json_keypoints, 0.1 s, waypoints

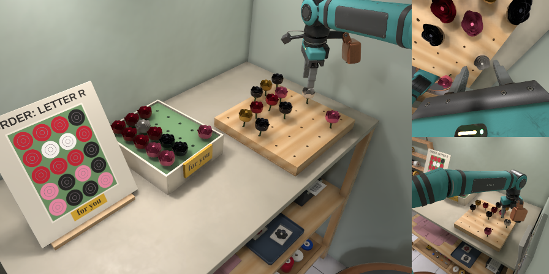R 653 -204 932, -3 -3 -100, 76 -65 0, 55. Camera 71 706 1515, 60 -50 -63, -63 -77 1
{"arm": {"points": [657.3, -199.4, 1052.1, 624.6, -179.2, 932.3, 682.3, -227.9, 932.1]}}

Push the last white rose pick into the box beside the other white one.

{"arm": {"points": [653.6, -209.7, 1035.5, 620.1, -190.1, 915.9, 678.0, -238.6, 915.6]}}
